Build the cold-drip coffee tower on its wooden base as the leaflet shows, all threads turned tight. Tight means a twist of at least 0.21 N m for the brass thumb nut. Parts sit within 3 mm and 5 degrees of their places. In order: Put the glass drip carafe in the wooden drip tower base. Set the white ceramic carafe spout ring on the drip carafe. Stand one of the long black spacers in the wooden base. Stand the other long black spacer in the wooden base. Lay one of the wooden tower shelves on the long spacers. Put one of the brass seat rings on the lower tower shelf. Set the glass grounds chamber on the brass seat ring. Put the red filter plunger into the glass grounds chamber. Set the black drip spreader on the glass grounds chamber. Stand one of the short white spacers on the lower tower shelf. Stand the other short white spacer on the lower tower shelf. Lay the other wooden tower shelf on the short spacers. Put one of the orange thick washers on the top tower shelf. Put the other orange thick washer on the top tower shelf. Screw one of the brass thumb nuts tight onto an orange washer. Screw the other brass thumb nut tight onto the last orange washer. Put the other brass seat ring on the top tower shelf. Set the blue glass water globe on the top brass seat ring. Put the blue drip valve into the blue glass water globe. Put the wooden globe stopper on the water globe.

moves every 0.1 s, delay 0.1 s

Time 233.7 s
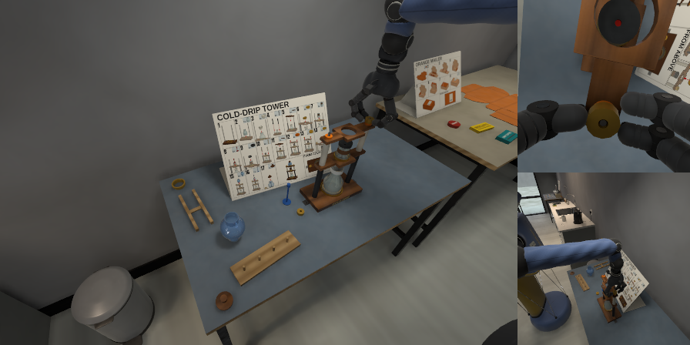C543 R599612432500600500426500568027t500474658i515524660m485524659e648505336 E490543

R499498499500456501500
R499498499500456500500
R499498500500454500500t500502500
R499498500500452500500
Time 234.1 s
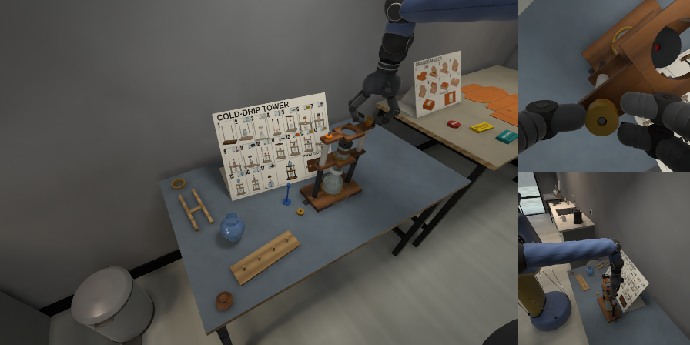C543 R599612432500600500400500506027t500474658i515524660m485524659e647503336 E490543

R499498499500451500500t500502499
R498498499500451500500e493492502
R498498499500451500500
R498497499500451500500
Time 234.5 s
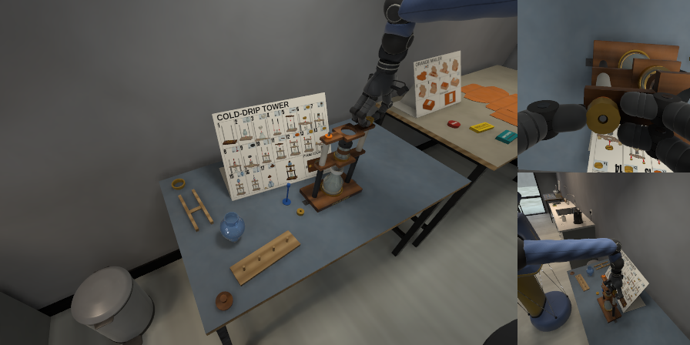C543 R599612432500600500422500437026t500475658i515524660m485524659e645499336 E490543

R498498499500451500500e492491502
R498498499500451500500
R498498499500451500500e491490501
R499499498500452500500t500499500
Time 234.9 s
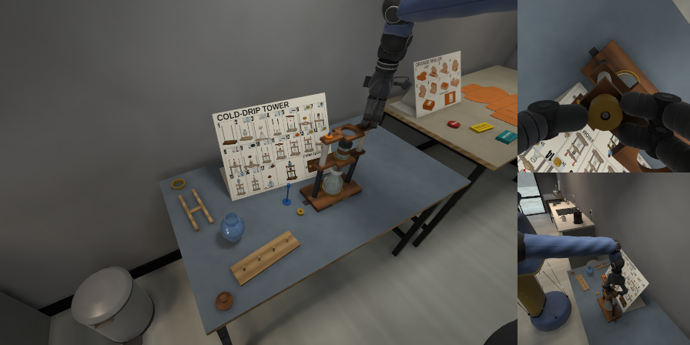C543 R599613432500600500486500401026t500475658i515524660m485524659e642494336 E490543

R499498498500453501500e497499502
R499497499500453501500t500499501e501503501
R499498499501453500500m500501501e500503502
R498498498501453500500e499503503
